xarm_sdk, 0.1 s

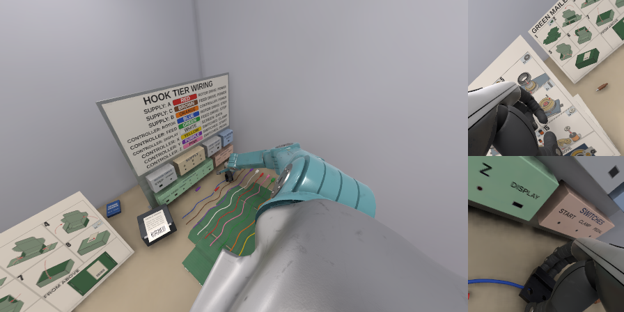R 407 -651 14, 0 0 -100, 64 -77 0, 48, tips 15 17 124, 24 80 126, 7 79 125. L 344 388 225, 0 0 -100, -100 4 0, 7, tips 18 -31 106, 18 -63 108, 6 -44 74. Base. Head -63 37. Camera 79 -77 669, 36 -71 -60, -89 -46 0
right.set_servo_cartesian([407.1, -651.4, 14.5, 179.8, -0.1, 39.6])
right.set_gripper_position(422)
right.move_thumb(15.1, 16.5, 124.2)
right.move_index(23.8, 79.6, 125.5)
right.move_middle(6.6, 78.7, 124.9)
left.set_servo_cartesian([343.9, 387.8, 225.2, -179.9, 0.1, -92.5])
left.set_gripper_position(65)
left.move_thumb(17.7, -30.8, 106.3)
left.move_index(18.3, -62.8, 107.8)
left.move_middle(6.3, -43.6, 74.0)
base.move(0.0, 0.0, 0.0)
head.move(-62.9, 37.2)

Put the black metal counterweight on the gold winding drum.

right.set_servo_cartesian([407.0, -651.7, 13.9, 179.8, -0.1, 39.6])
right.set_gripper_position(248)
right.move_thumb(16.5, 36.3, 120.5)
right.move_index(22.8, 68.2, 124.1)
right.move_middle(6.1, 67.7, 122.5)
left.set_servo_cartesian([344.0, 387.7, 225.2, -180.0, 0.1, -92.4])
left.set_gripper_position(70)
left.move_thumb(17.8, -30.8, 106.3)
left.move_index(18.3, -62.7, 107.7)
left.move_middle(6.3, -43.7, 74.1)
base.move(0.0, 0.3, 0.0)
